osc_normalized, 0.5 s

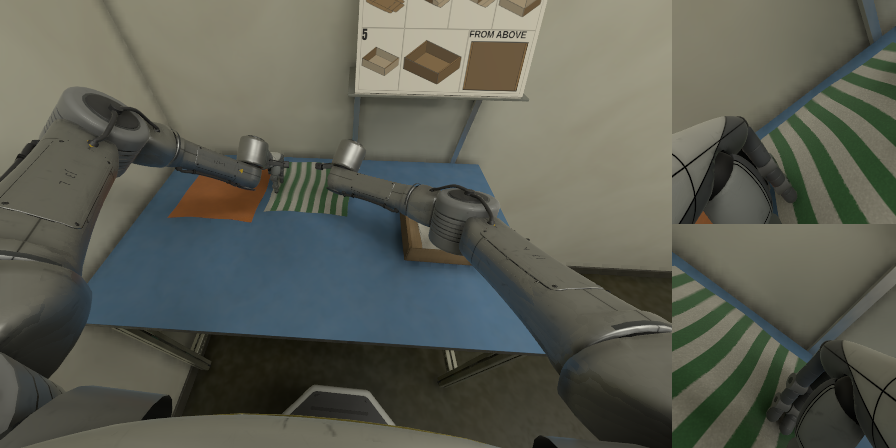R 821 38 817, 5 0 -100, 100 1 5, 32, tips 11 5 134, 25 54 135, 6 51 136, -11 57 131. L 819 272 817, 5 0 -100, -100 -1 -5, 31, tips 11 -3 134, 19 -52 135, 7 -47 81, -11 -43 71. Base. Head 5 50. Camera 129 8 1414, 64 6 -77, 9 -100 0

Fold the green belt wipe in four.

[0.017, -0.001, 0.000, 0.004, -0.011, -0.002, 1.00, 0.011, 0.112, -0.002, -0.006, -0.011, -0.002, 0.005, -0.009, -0.007, 0.000, -0.028, 0.000, 0.017, 0.001, -0.001, 0.000, 0.000, 0.000, 1.00, 0.013, -0.123, -0.004, 0.012, 0.074, -0.023, 0.005, 0.000, -0.003, 0.000, 0.000, -0.006, 0.000, 0.000, 0.000, 0.000, 0.000]
